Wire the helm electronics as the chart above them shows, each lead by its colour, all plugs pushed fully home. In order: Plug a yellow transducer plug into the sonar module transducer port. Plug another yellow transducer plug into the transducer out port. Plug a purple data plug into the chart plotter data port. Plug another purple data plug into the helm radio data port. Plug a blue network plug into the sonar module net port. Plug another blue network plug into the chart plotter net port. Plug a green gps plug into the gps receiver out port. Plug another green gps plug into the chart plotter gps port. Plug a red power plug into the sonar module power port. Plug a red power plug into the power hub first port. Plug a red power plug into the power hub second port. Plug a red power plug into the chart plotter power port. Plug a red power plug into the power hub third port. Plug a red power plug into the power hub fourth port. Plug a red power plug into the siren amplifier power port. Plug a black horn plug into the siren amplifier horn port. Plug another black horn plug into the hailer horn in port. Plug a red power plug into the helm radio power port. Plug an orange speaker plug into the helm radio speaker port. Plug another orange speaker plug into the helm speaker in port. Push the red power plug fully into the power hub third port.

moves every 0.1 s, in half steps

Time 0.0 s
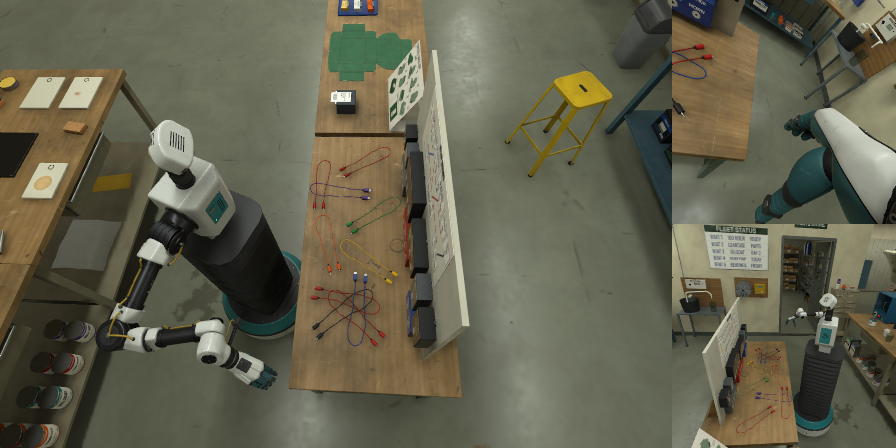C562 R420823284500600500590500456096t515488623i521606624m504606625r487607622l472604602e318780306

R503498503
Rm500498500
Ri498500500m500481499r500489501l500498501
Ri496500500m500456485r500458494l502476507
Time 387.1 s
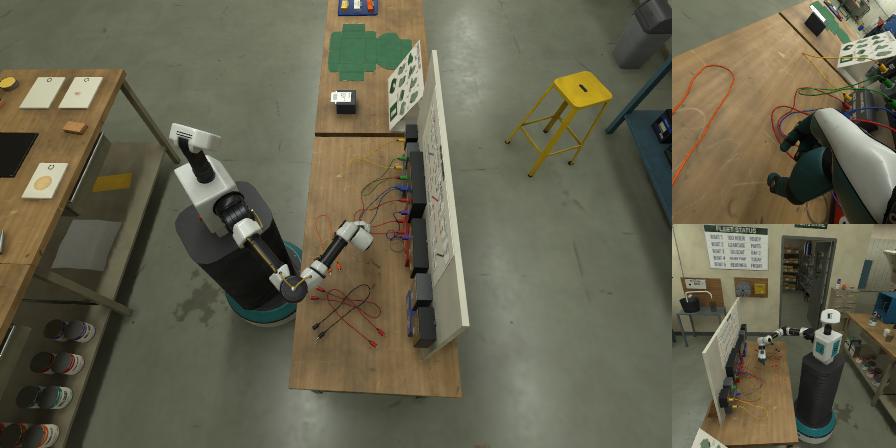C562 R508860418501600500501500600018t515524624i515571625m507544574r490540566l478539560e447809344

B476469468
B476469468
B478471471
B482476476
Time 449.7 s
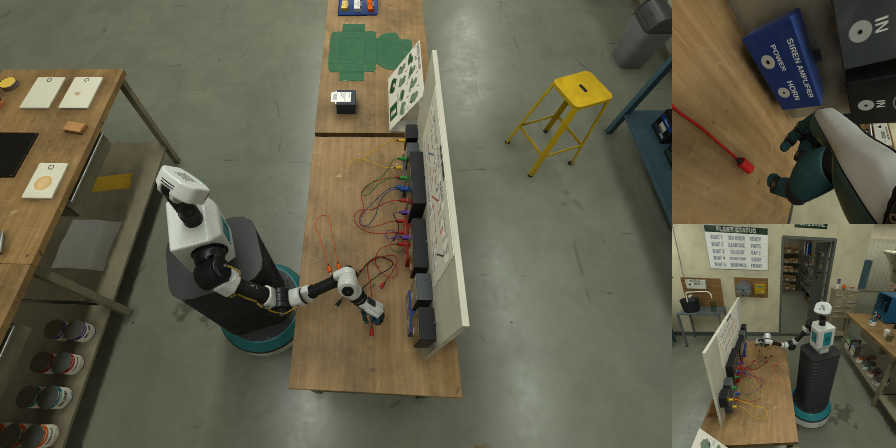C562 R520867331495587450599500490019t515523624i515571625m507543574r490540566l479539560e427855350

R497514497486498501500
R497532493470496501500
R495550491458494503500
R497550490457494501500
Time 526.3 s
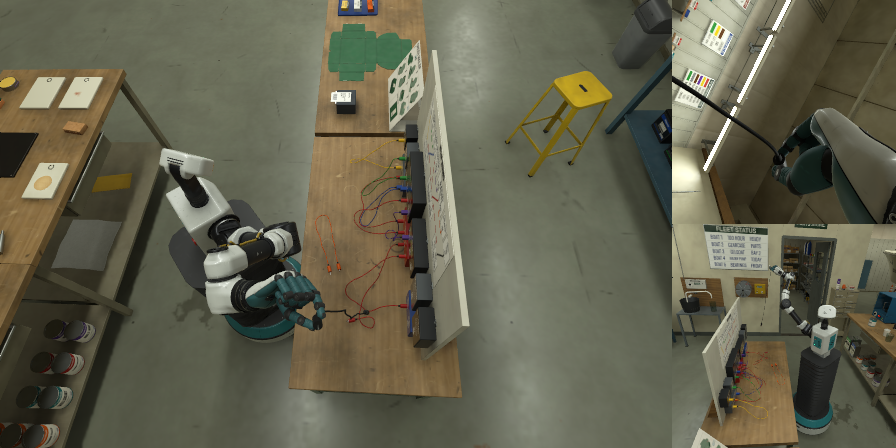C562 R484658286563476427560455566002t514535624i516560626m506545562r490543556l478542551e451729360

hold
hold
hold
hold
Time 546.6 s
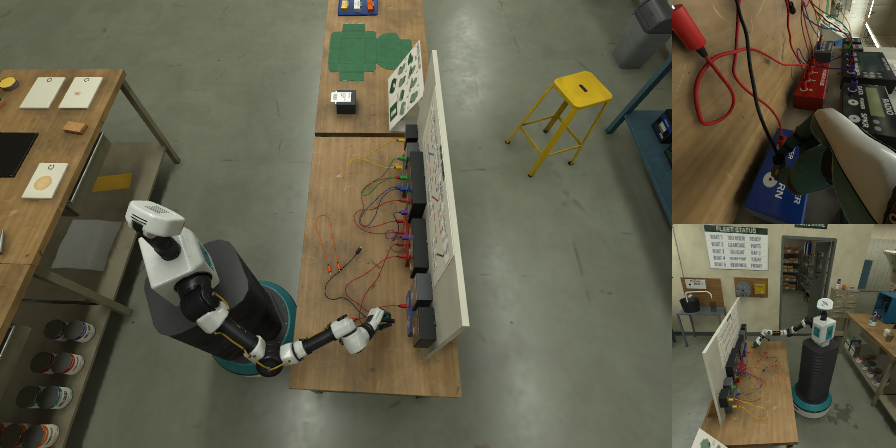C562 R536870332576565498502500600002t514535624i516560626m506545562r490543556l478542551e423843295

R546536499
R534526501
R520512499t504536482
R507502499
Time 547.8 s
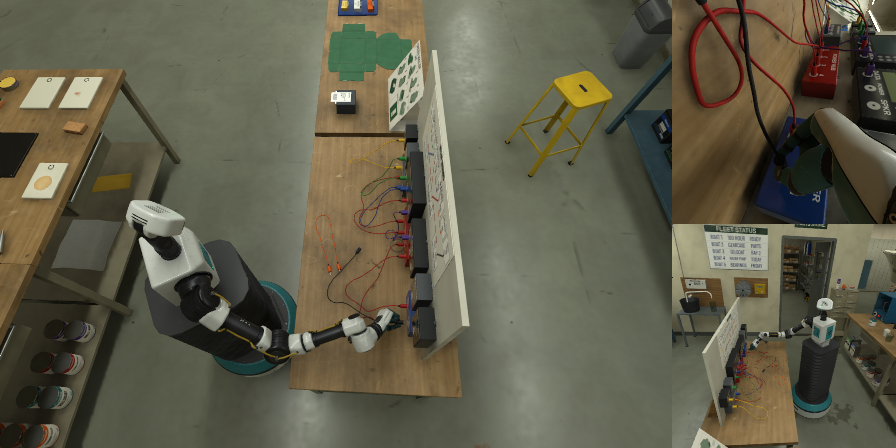C562 R546876331577564494508500600002t511536624i516560626m506545562r490543556l478542551e429843305

R506496501499504498500
R506494501
R506496501
R506494501
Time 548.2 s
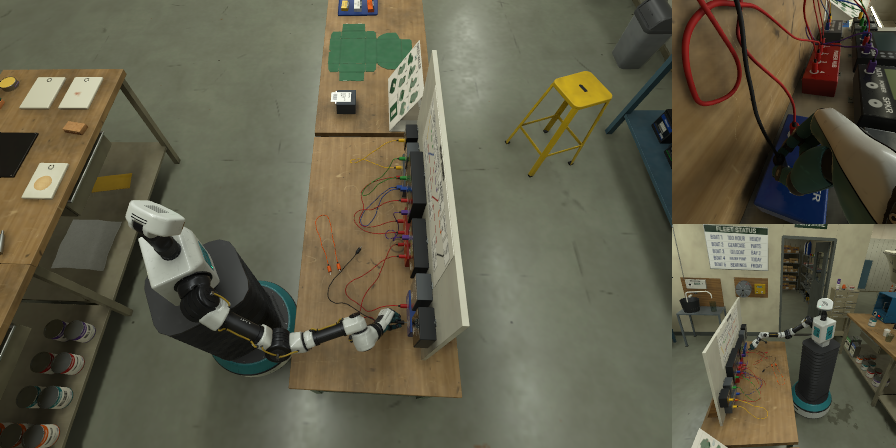C562 R547877332577564492510501600002t513535624i516560626m506545562r490543556l478542551e430843307

R498496501
hold
hold
hold
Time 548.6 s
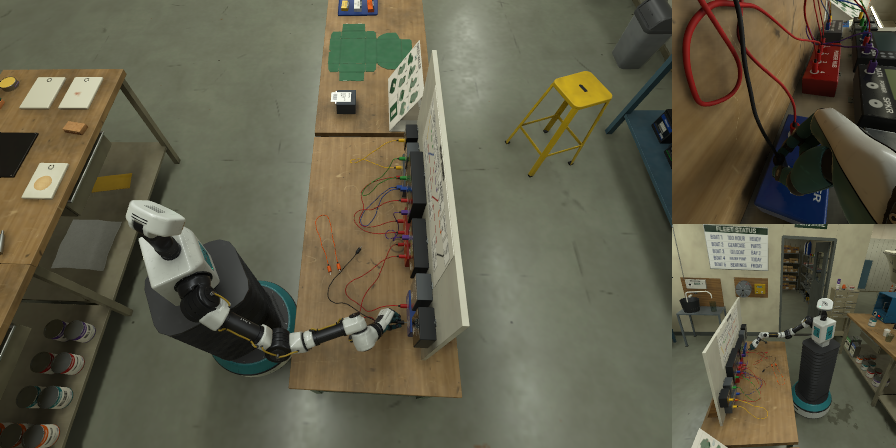C562 R547877332577564492510501600002t513535624i516560626m506545562r490543556l478542551e430843306

hold
hold
R496494501
R493494501
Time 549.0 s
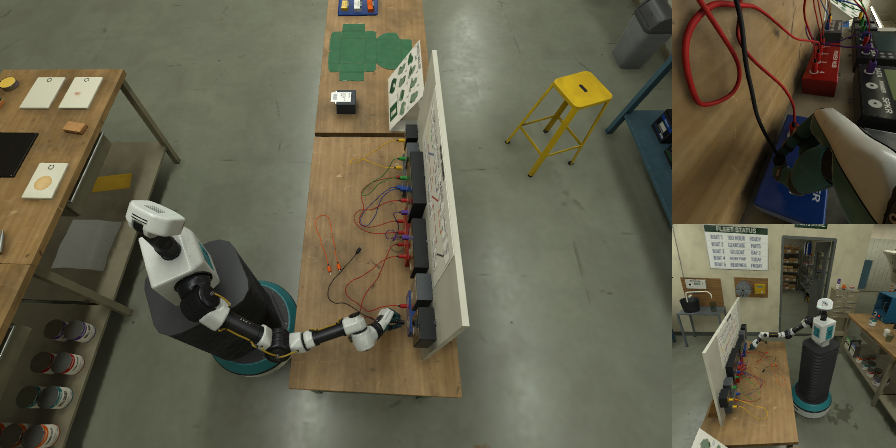C562 R547876332577564492510501600002t512535624i516560626m506545562r490543556l478542551e430843306

R490496500t508536482
R490496500
hold
hold
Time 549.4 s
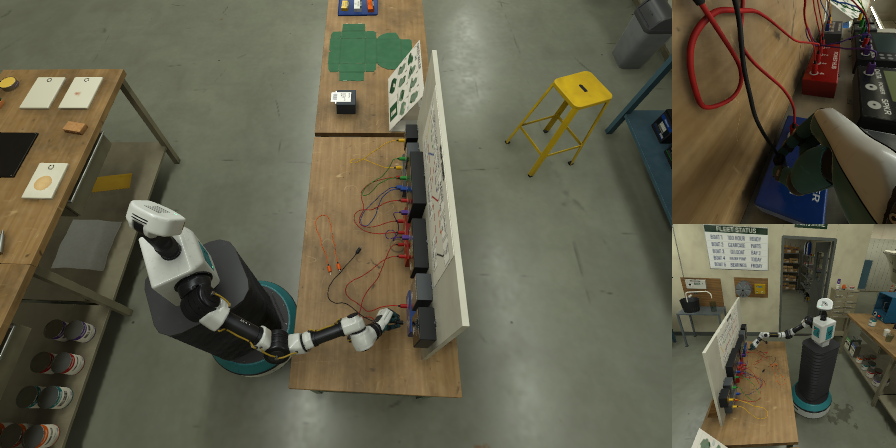C562 R546876332577564492510501600002t512535624i516560626m506545562r490543556l478542551e429844305

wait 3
R497496503501500502500
R498496504501498504500
R501494504
R504494502
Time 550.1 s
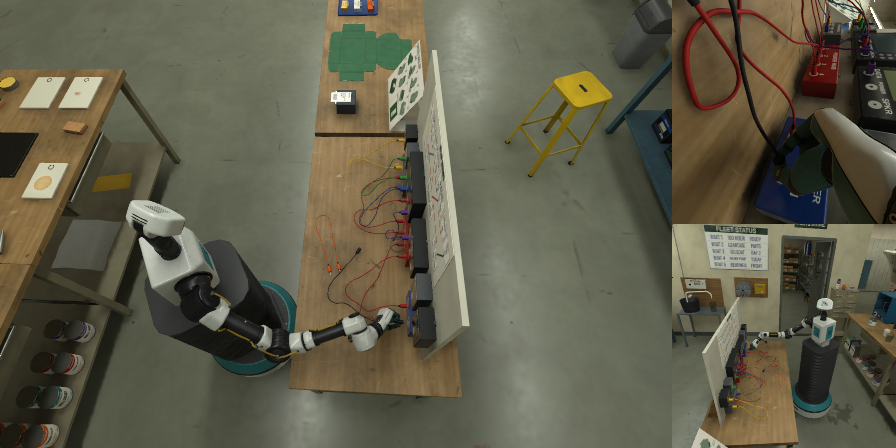C562 R546876332576565493509500600002t513535624i516560626m506545562r490543556l478542551e430843306

R506496501
R506496501
R504496502
R506494501
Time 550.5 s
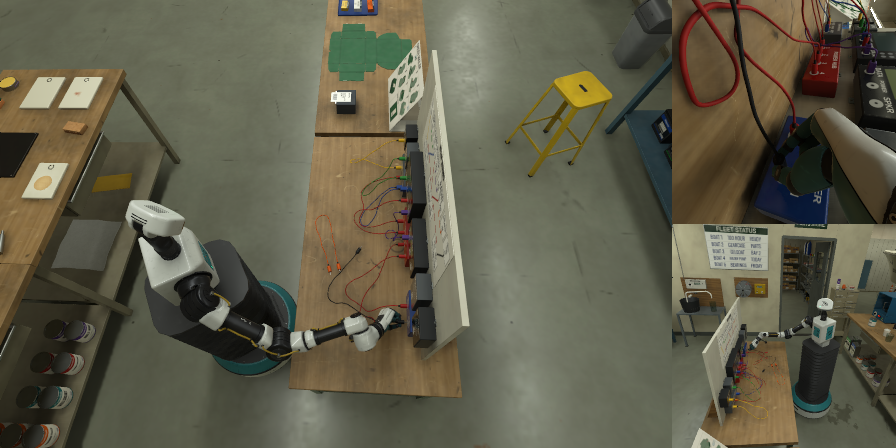C562 R547877332575565493509500600002t514535624i516560626m506545562r490543556l478542551e431842307

R508494501
R498496501500500500500
hold
hold
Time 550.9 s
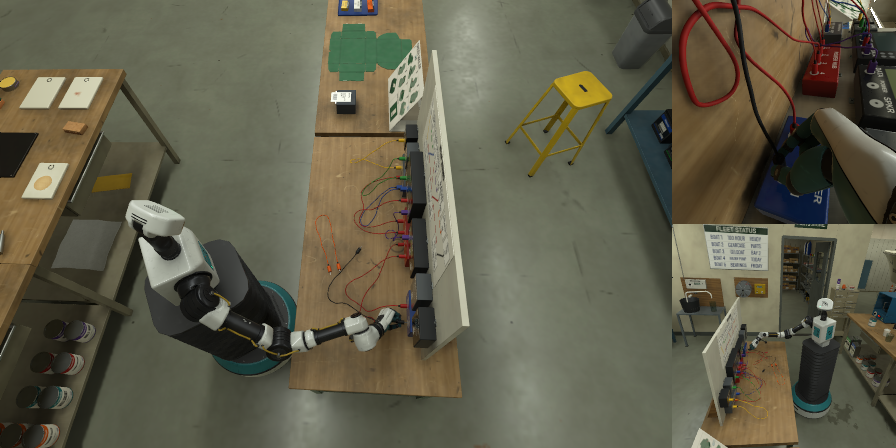C562 R547877332575566493508500600002t515535624i516560626m506545562r490543556l478542551e431842307

hold
hold
hold
R494494499
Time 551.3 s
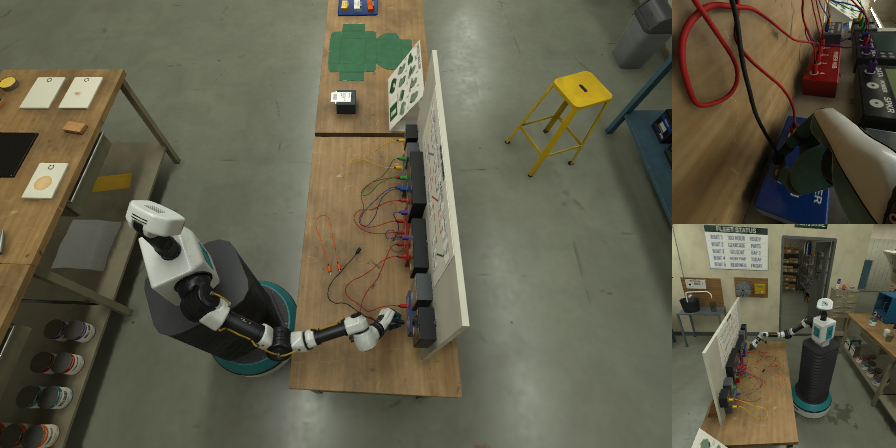C562 R547877332575566493509500600002t515535624i516560626m506545562r490543556l478542551e431842307

R490494500
R488494502
R490496500
R493496501
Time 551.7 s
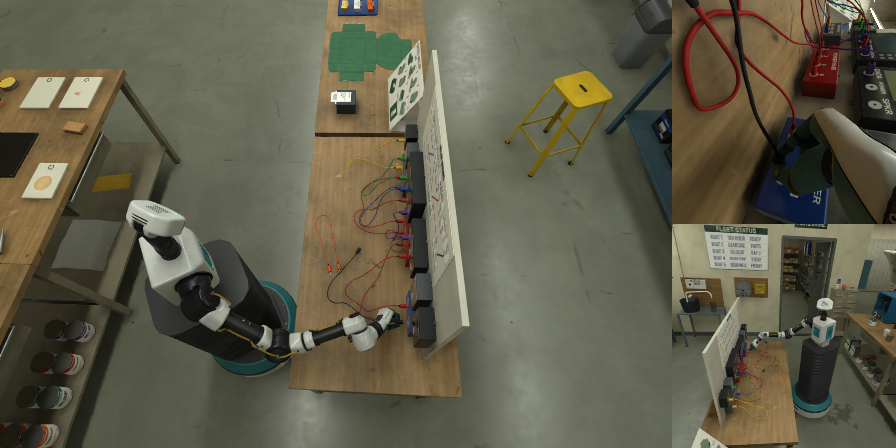C562 R546876332575566493509500600002t515535624i516560626m506545562r490543556l478542551e430843306

hold
hold
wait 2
R496492498500496500500
R497490497500492500500
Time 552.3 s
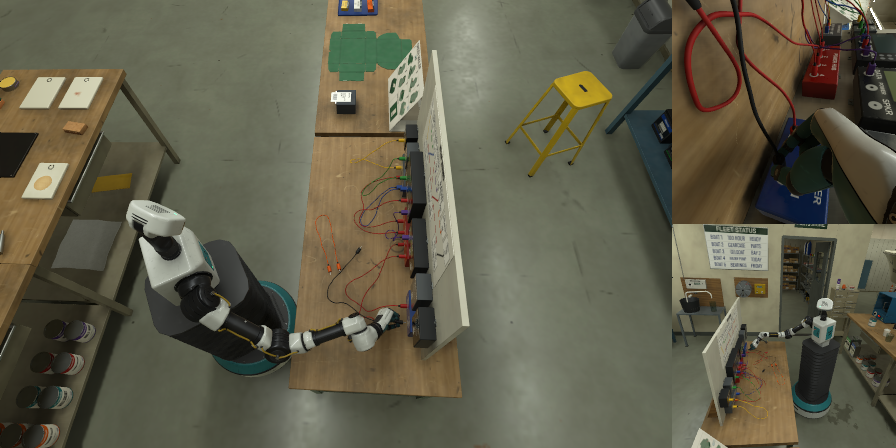C562 R546877332575566494508500600002t515535624i516560626m506545562r490543556l478542551e430843306

R496490495500490500500
R496492498
R497494500502496499500
hold
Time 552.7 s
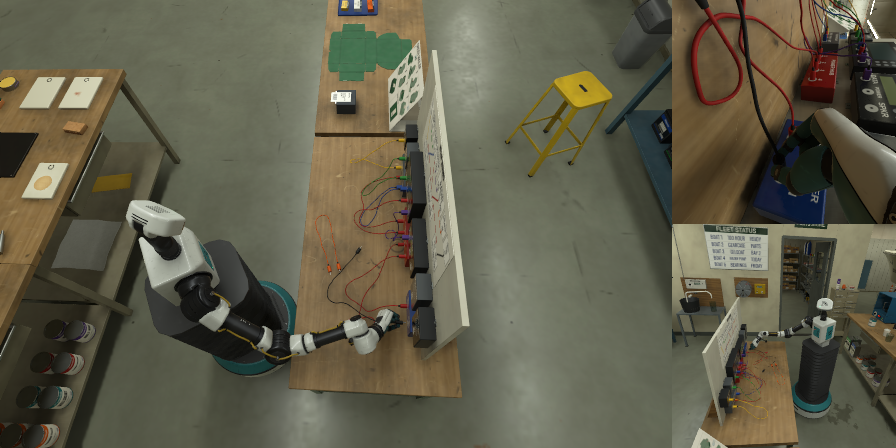C562 R546876332575566498503500600002t515535624i516560626m506545562r490543556l478542551e431841304

hold
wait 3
R494496499
hold
Rt504536482
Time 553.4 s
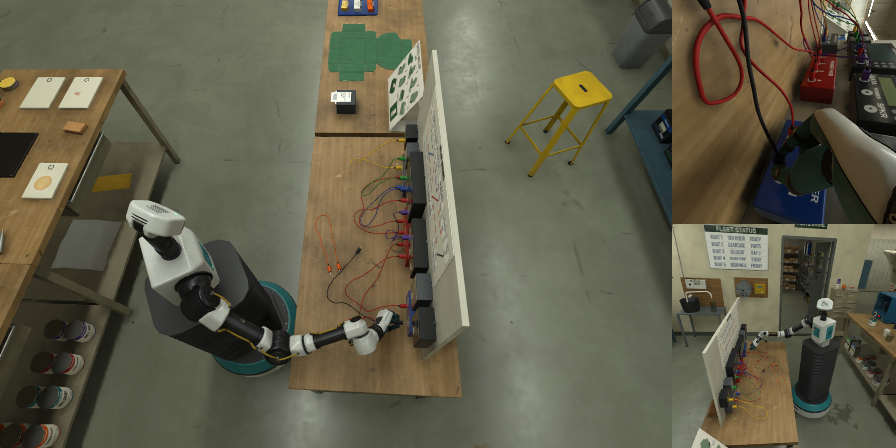C562 R545876331576565498503500600002t515535624i516560626m506545562r490543556l478542551e431841304

hold
R498496501
hold
R498496501498502501500
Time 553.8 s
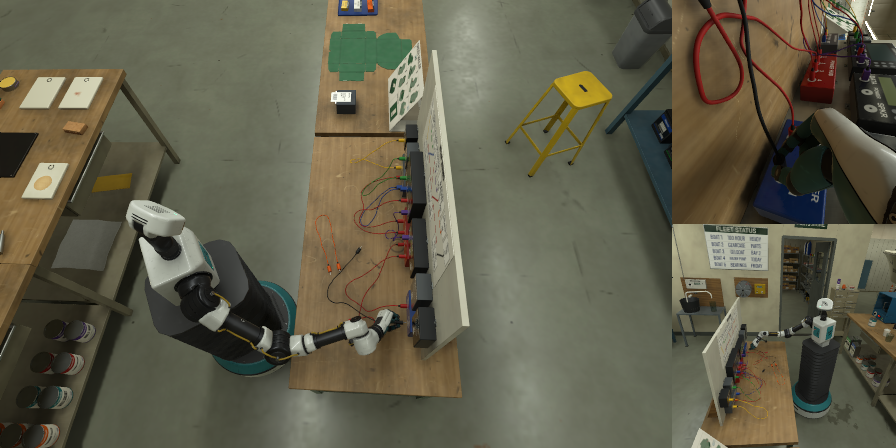C562 R545876331576565498503500600002t514535624i516560626m506545562r490543556l478542551e431841304

R501496502498504501500
R504496502499506498500
R506496501499504498500
R503496500
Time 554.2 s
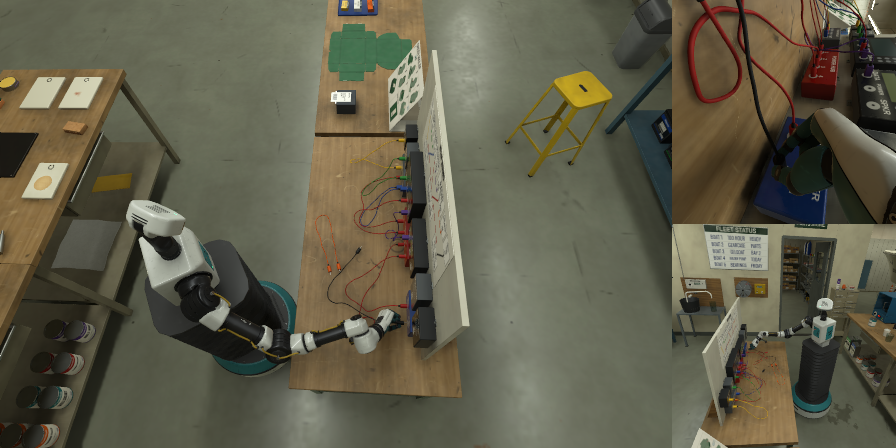C562 R547876331575565496506500600002t514535624i516560626m506545562r490543556l478542551e431842305

R506494501
R504496502
R504496502
R506496501
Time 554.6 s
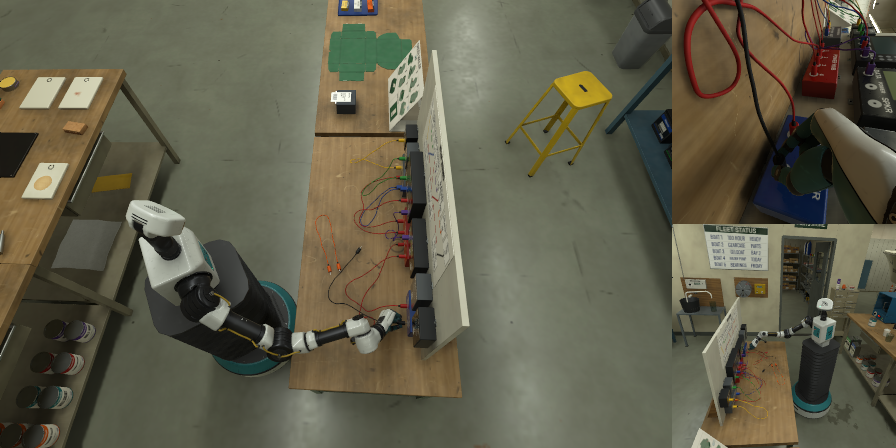C562 R548876331575566495506501600002t514535624i516560626m506545562r490543556l478542551e433841307

R506494501
R508494501
R508496501
R496496501
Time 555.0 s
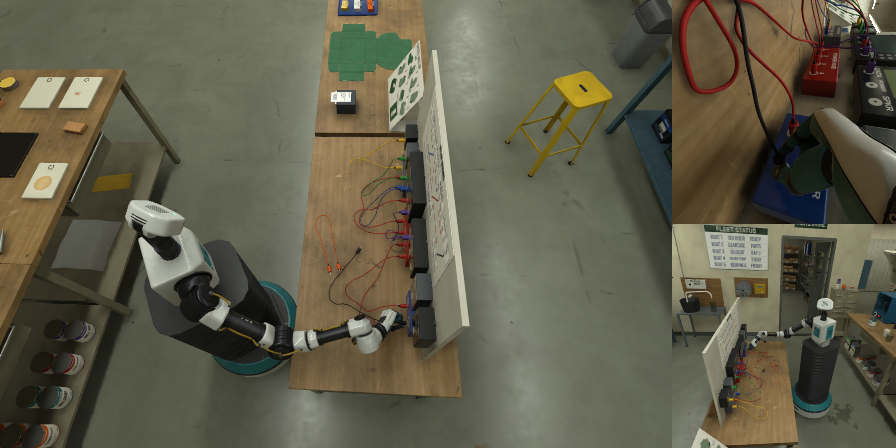C562 R549876331575566495505501600002t514535624i516560626m506545562r490543556l478542551e434840308

hold
hold
hold
hold
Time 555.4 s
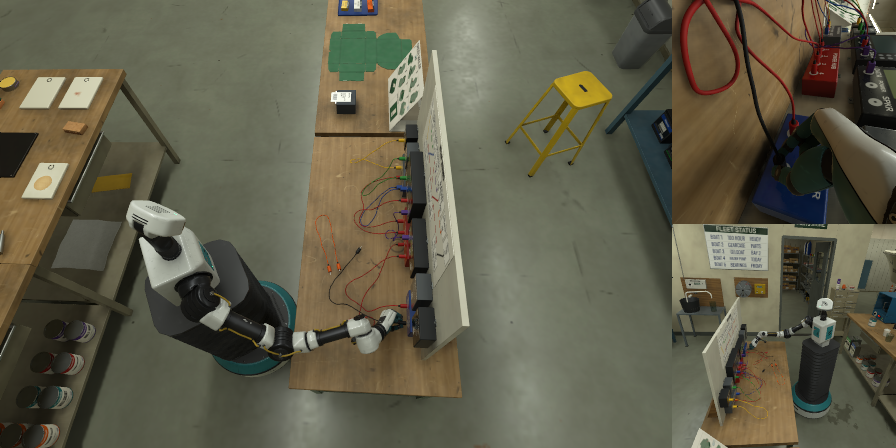C562 R549876331575565495506501600002t514535624i516560626m506545562r490543556l478542551e433840307

hold
R497496503500502500500
R500494503501504502500
R503494503501506502500
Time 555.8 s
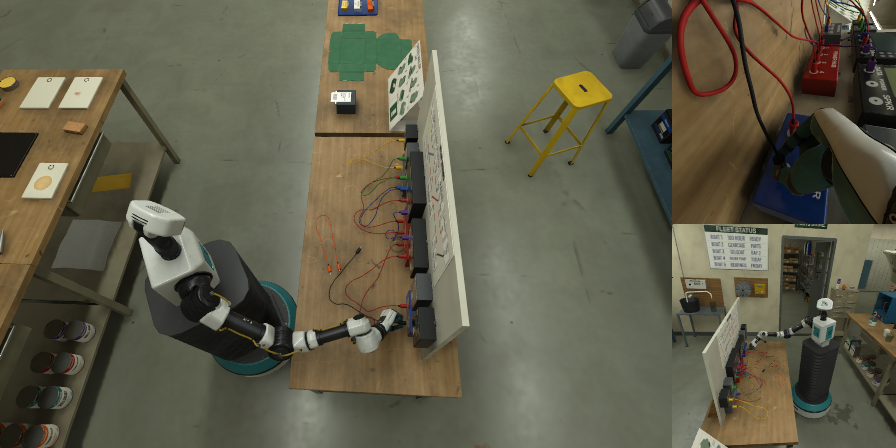C562 R549876331575566494507500600002t514535624i516560626m506545562r490543556l478542551e433841308

R506494501
R507496499
R509494498
R512494498
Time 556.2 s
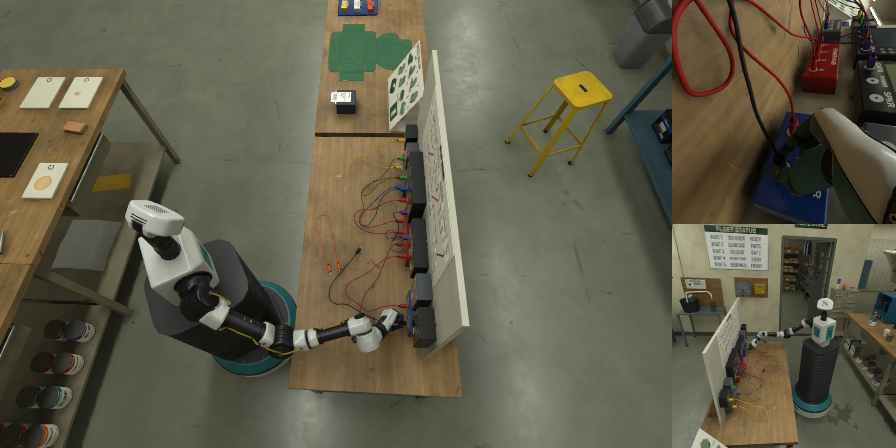C562 R549876331574567494508500600002t514535624i516560626m506545562r490543556l478542551e434840309

R513494497
R515494496
R517494496
R519494495
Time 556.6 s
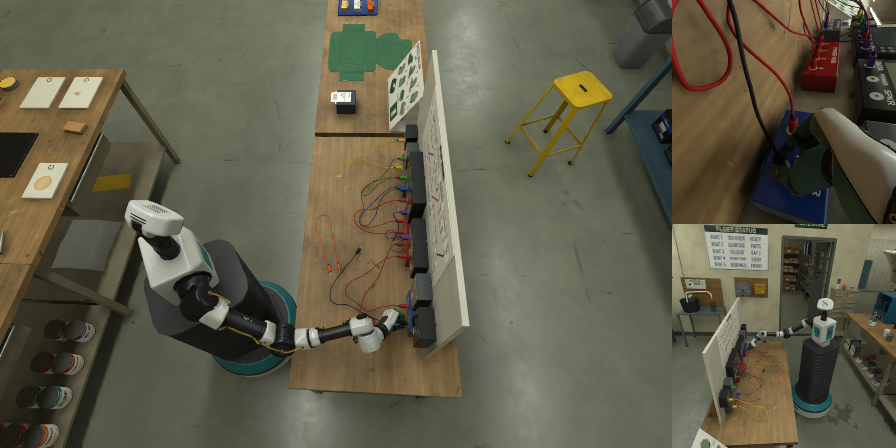C562 R551876331574567494508500600002t515535624i516560626m506545562r490543556l478542551e436839310

R517494496
R516494495
R521494494
R523496494
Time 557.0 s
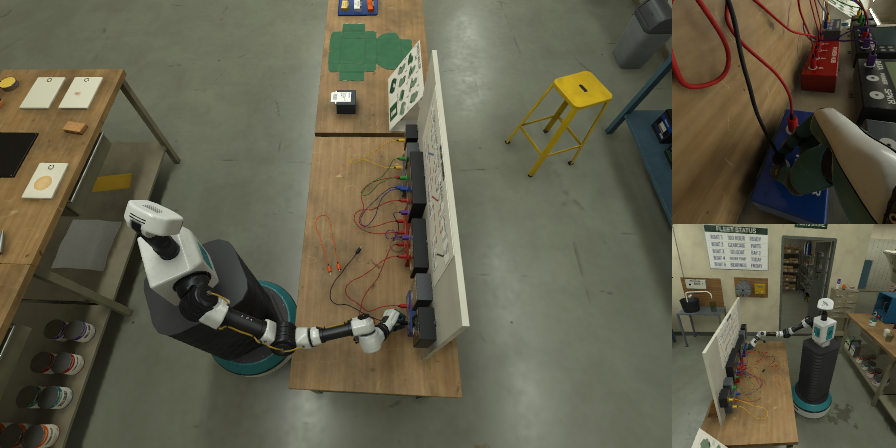C562 R551876331574567494508500600002t516535624i516560626m506545562r490543556l478542551e437837311

R501500502500500500500
R500498500499502498500
hold
Rt505536482i507464481
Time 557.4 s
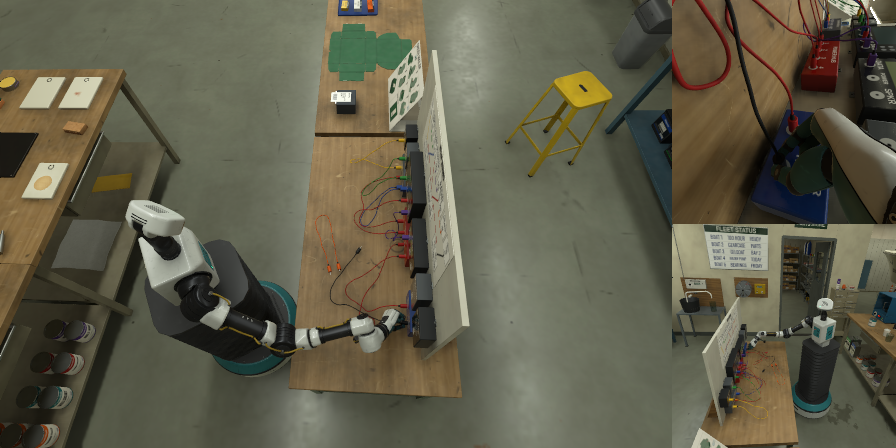C562 R551876331574567494508500600002t515535624i516560626m506545562r490543556l478542551e436839310

hold
hold
R498498501500500500500
hold
hold
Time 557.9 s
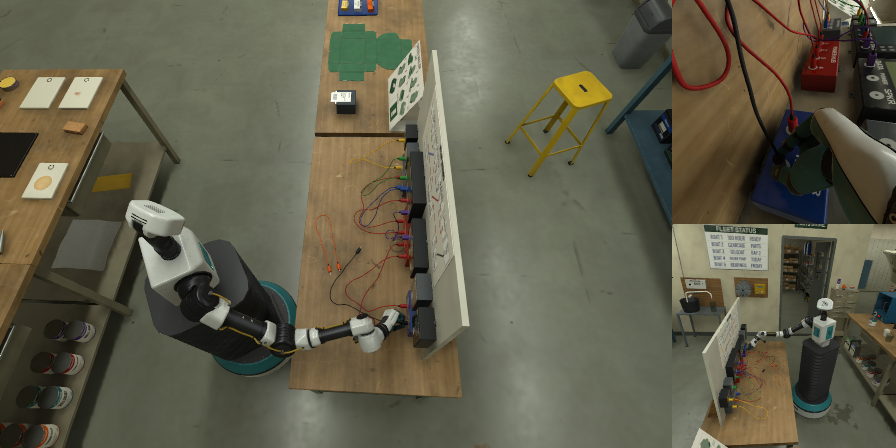C562 R551876331574567494508500600002t515535624i516560626m506545562r490543556l478542551e436839310

hold
hold
R497496503
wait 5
Rt506536482i507464480
hold
Rt504527489i504473488
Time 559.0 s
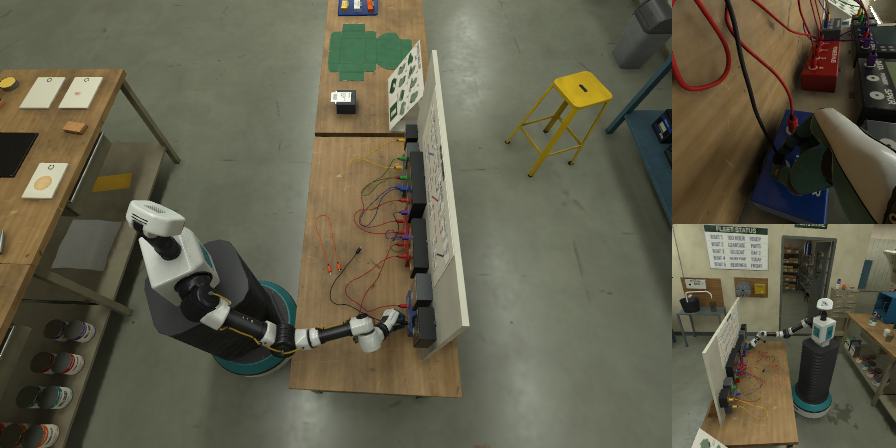C562 R551876331574567494509500600002t515535624i516560626m506545562r490543556l478542551e435839310

R500496500499500498500t501508498i501492498
R503496497500500497500t500499500i500501500
Rt500497500i499503500
Rt500494499i500505499m500500501
Rt500487499i500511499m500500502r500499502l500500503
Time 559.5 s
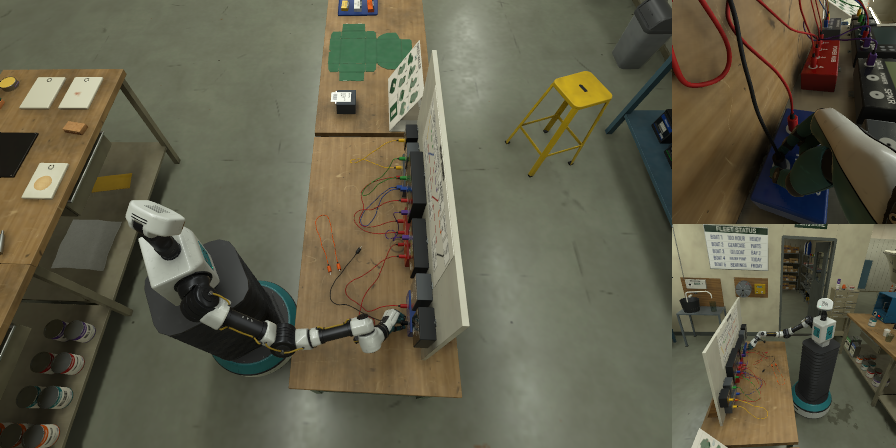C562 R551876331575566494508500600008t515532625i516564626m506545562r490543556l478542551e436838310

Rt500490500i499511499m500498507r500498506l500499504
Rt500495500i499505500m500500506r500498504l501498506
Ri499499500m500500506r500498506l501499503
Rm500500506r500499505l500500502
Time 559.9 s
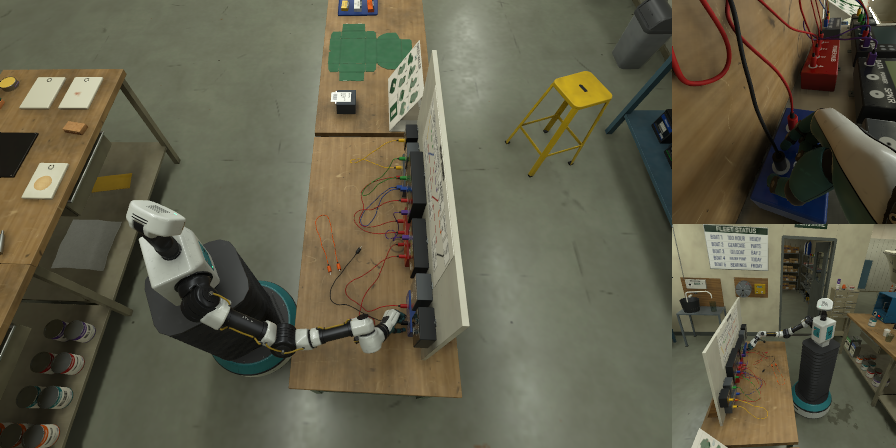C562 R551876331575566494509500600020t515523624i515572625m506545569r490541561l478540556e436839310

Rm500499504l500500502
Rm500499503
Rr500500501
hold
Rl501499501
R496494501
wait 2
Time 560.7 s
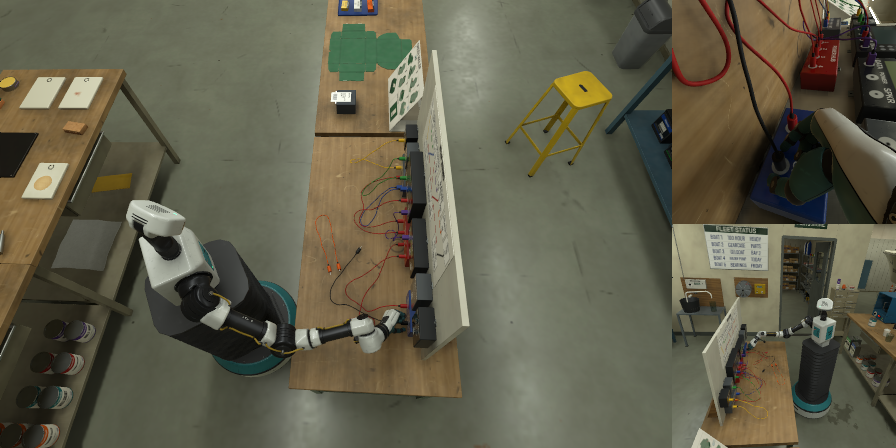C562 R551876331575566494508500600019t515523624i515571625m506543574r490540566l479539559e436839310

R496492501
R487478503
R477466506
R464458516498494501500
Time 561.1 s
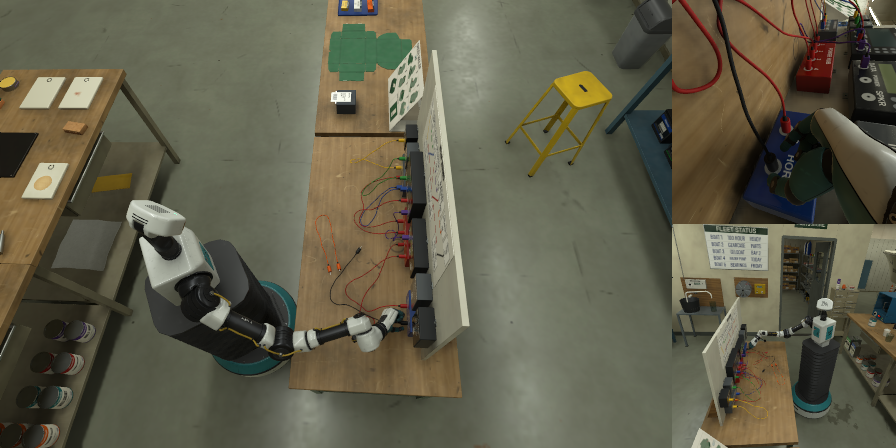C562 R549873331575566494509500600019t515523624i515571625m506543574r490540566l479539559e434840307

R453458535498488504500
R444464568496476508500
R437476594494466512500
R436486613493458513500
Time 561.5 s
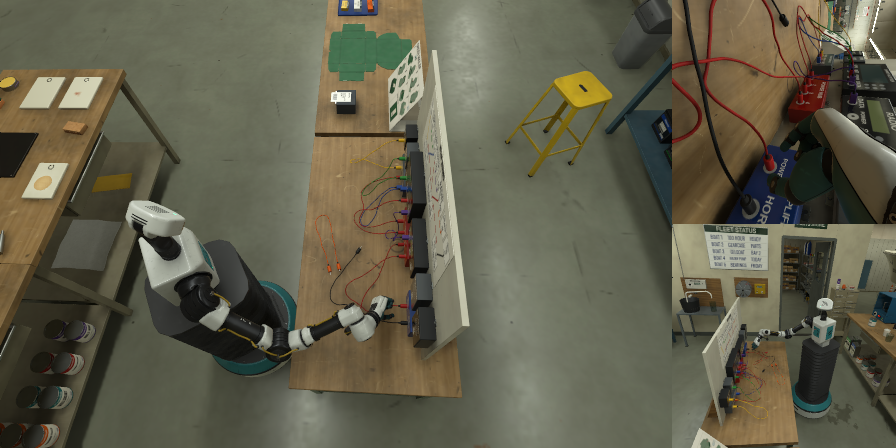C562 R539867343572570503494502600019t515523624i515571625m506543574r490540566l479539559e431842307

R440492620493454513500
R442494623494454515500
R444496625493452516500
R442498623494452515500
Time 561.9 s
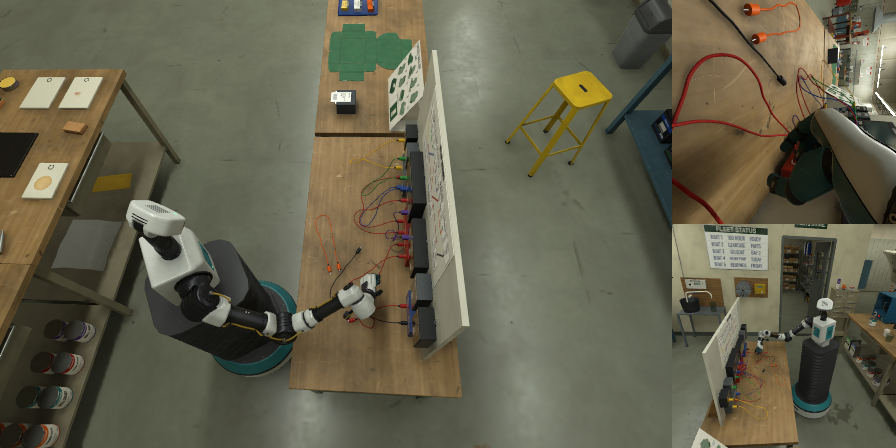C562 R528866367561577520463505593019t515523624i515571625m506543574r490540566l479539559e434844321

R444498622494452515500
R444498622494454515500
R444496622494454512500
R441498622494456512500
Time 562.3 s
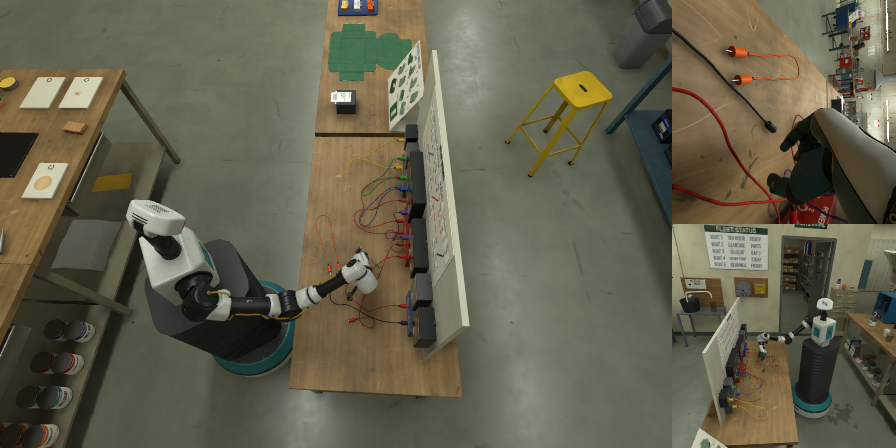C562 R515867395543583535432504573019t515523624i515571625m506543574r490540566l479539559e438840342

R443498615494458512500
R454498590496466508500
R468496562497476505500
R483496529
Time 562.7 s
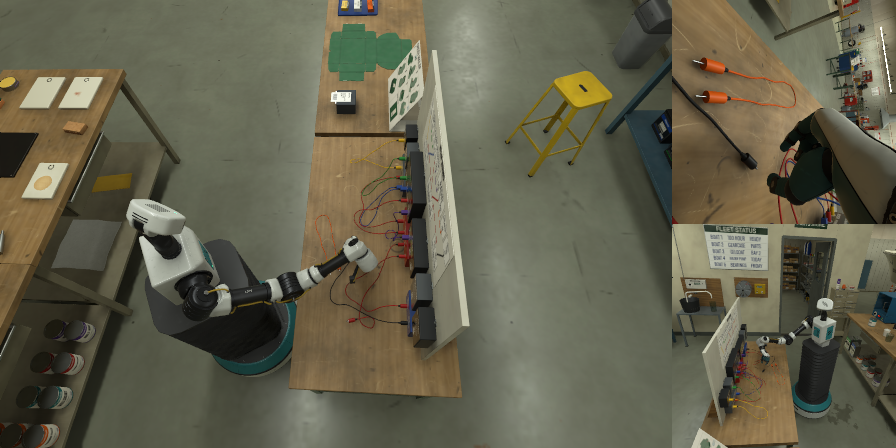C562 R506867412530586541418501557019t515523624i515571625m506543574r490540566l479539559e439832357

hold
R497498500
hold
hold
hold
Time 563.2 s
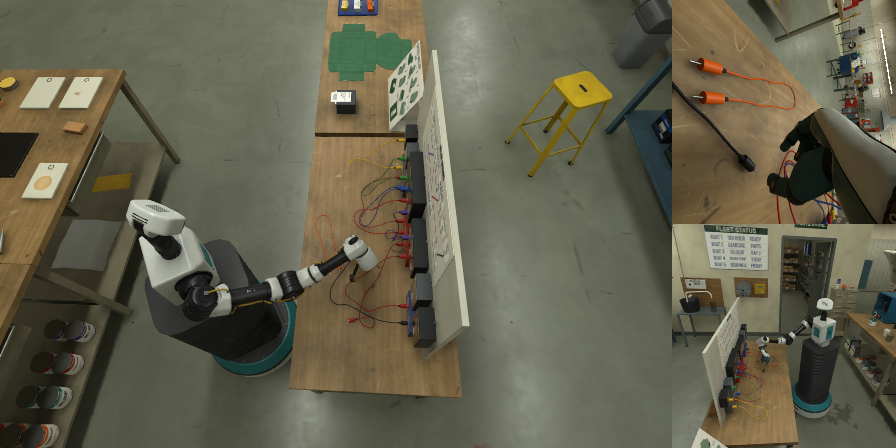C562 R506868412529587541418501557019t515523624i515571625m506543574r490540566l479539559e439831358

R498512504512498493500
R501530507526496484500
R502548509535494480500
R503548510538494477500
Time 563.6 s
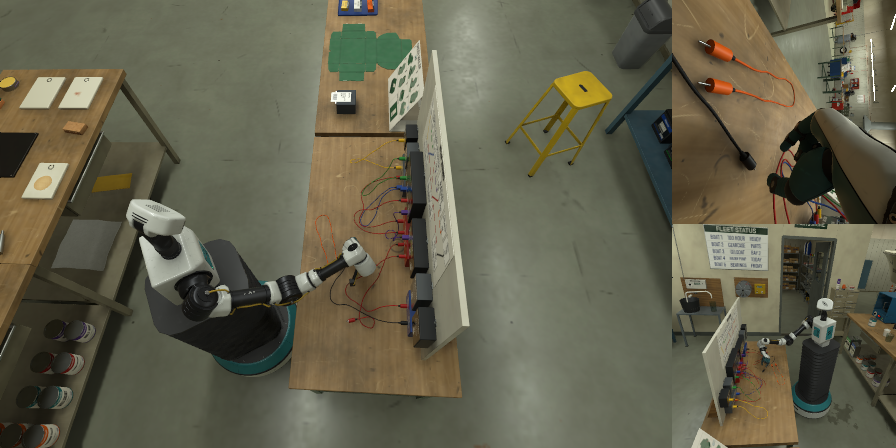C562 R507873414535577553417500555019t515523624i515571625m506543574r490540566l479539559e437836354

R502546509531494481500
R499540506520496487500
R500530503
R497526503503500497500
